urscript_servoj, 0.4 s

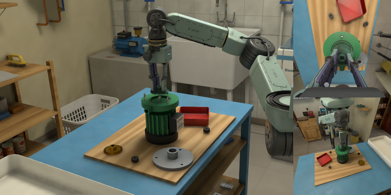R joints 70 111 -71 85 -69 109 -61, 694 -204 227, 0 0 -100, -99 12 0, 22. Torso joints 582. Base. Camera 170 943 676, 42 -83 -37, -90 -43 -6
servoj([1.2223, 1.9354, -1.2351, 1.4838, -1.2119, 1.9102, -1.0656])
rq_move(207)
set_torso([0.582])
set_base([0.000, 0.000, 0.0000])

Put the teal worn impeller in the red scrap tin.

servoj([1.2800, 1.9478, -1.2130, 1.4199, -1.2229, 1.9551, -1.1690])
rq_move(255)
